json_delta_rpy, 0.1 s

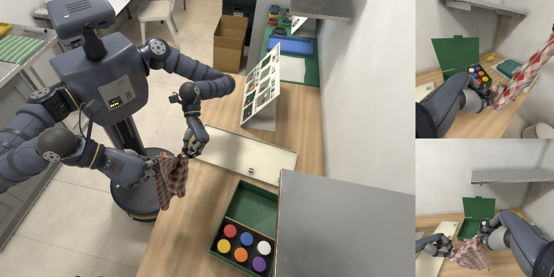R 546 -100 460, -5 60 -79, 98 18 7, 0, tips 16 40 125, 25 49 125, 6 48 126, -10 43 56, -22 42 51. L 497 39 296, 11 -68 -73, -99 -17 0, 0, tips 16 -37 125, 26 -46 124, 6 -47 125, -10 -43 56, -22 -41 51. Base. Camera 874 -206 1002, -44 40 -81, 67 74 0

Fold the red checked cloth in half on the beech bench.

{"right": {"position": {"x": 0.2, "y": 0.0, "z": 3.4}, "rotation": {"roll": -0.5, "pitch": 0.3, "yaw": 0.3}, "grip": 0.01}, "left": {"position": {"x": 0.7, "y": -0.8, "z": -0.5}}}
